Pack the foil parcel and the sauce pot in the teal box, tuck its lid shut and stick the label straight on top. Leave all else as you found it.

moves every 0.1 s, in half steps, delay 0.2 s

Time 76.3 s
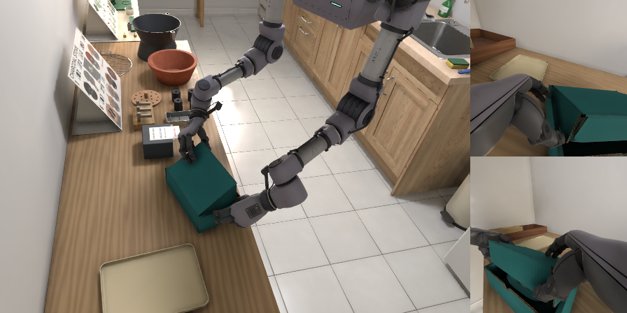C542 R493710477534571438436469430067t516506625i524585625m505591625r489540564l473538558e549649567 L517717428456571555573492568071t516497624i524411625m505410625r489460566l473463560e608648471

Rt500504500
R503512503
hold
Rl500499501 Lt488485499
R501512501508500489500t499503500i500502500m500495500r500500501 L506510503
R500514503515500479500t499498500i501506500m500500501 L504506501
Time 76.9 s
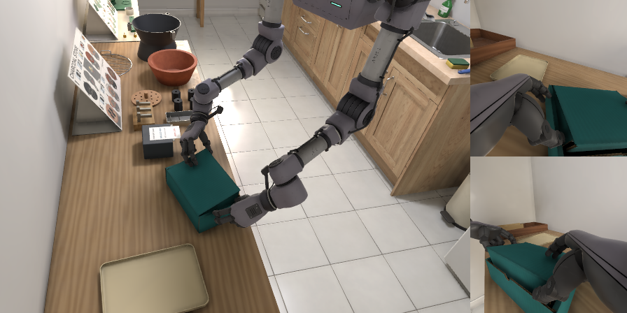C542 R493713477535571438435471430068t516504624i524585625m505591625r489540564l473538558e548649567 L517717428456571555573492568071t516496624i524411625m505410625r489460566l473463560e608648471

R501512504518500473500t499494500i501510500m500504501r500500501l500500501 L507498499
R501510504520500474500t499496500i501509500m500505501 L506488494
R503508503517500477500m500505500 L508480491t491489499
R501506501515500479500m500504500 L508470489t504505500
R500506500515500479500 L510468487t509512501
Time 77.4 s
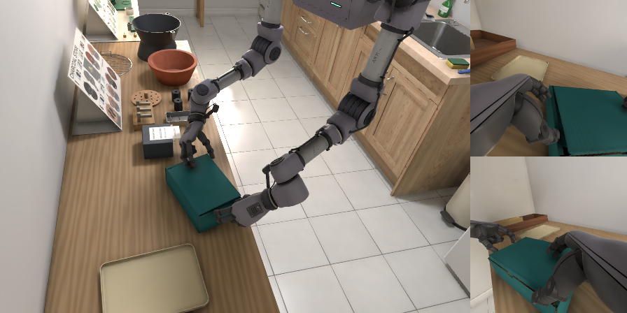C542 R494714478546570445432488427081t515499624i525594626m505594625r489540565l473537559e547649564 L518716428456571554573493568059t506485624i524411625m505410625r489460566l473463560e609648472

R499506499513500482500 L510472487t509512501
R500508500511500483500 L508478489
R501510501511500483500 L508484491
R503514503510500487500 L506490494t501501500
R504516504508500491500
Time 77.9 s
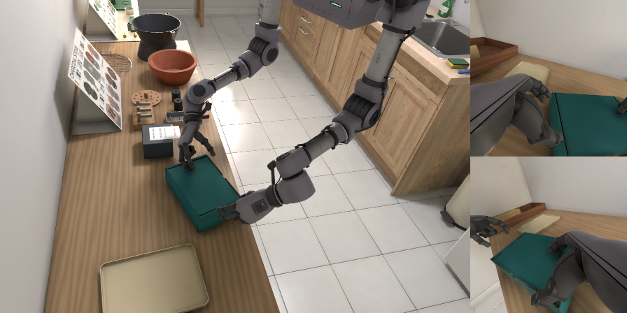C542 R494714478557567452432507427084t515497624i525596625m505596624r489540565l473538560e543649561 L520708425455571554573495568069t514495625i524411625m505410625r489460566l473463560e613648471

R507518507507498493500
R507518507m500505502
hold
Rm500506502
R510518507
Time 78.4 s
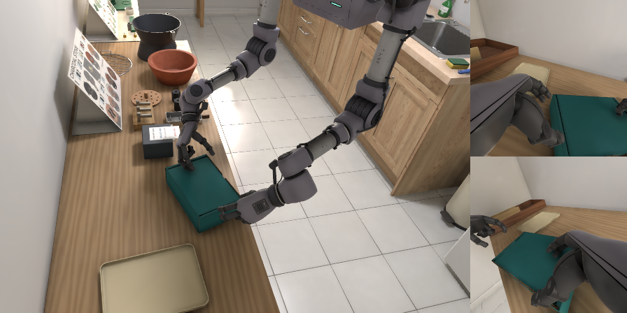C542 R493713477560565454432510427083t515497624i525596625m505594624r489540565l473538560e542648560 L520707424455571554573495568070t515496625i524411625m505410625r489460566l473463560e614648471

Rm500507502
Rm500508502
L506502500
hold
Rm500509501
hold
Rm500510501
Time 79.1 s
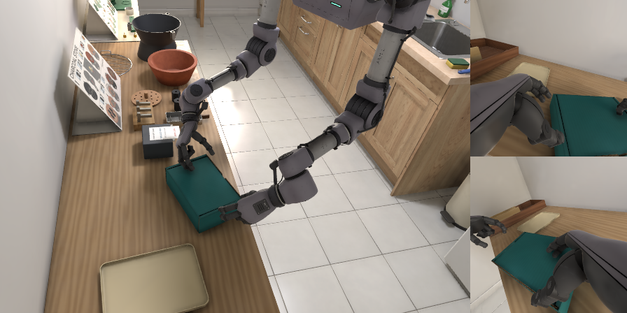C542 R493713477560565453432510427083t515497624i525596625m505594625r489540565l473538560e542648560 L520707424455571554573495568070t515496625i524411625m505410625r489460566l473463560e614648471

R509514506t500503500i500498500m500501501 L504500507499500501500t500498500i500504501m500503501
R507498507t500507500i499494500m500495500 L507494521496504507500t500495499i499507500m500506500
R500476508507500496500t500510500i499491500m500491500 L510490541492510514500t500492500i499510500m500509500
R486446503506496503500t500510500i499490500m500489500 L513482561485514521500t500490500i499510500m500510500
R467426490503490511500t500511500i499490500m500490500 L515478571482516527500t500489500i499511500m500511500
R450426476503484520500t500511500i499490500m500490500 L516478578480518528500t500490500i499510500m500511500
R440432466503478525500t500501500i500499500m500499499 L516478578480520528500t500490500i500505500m500505500
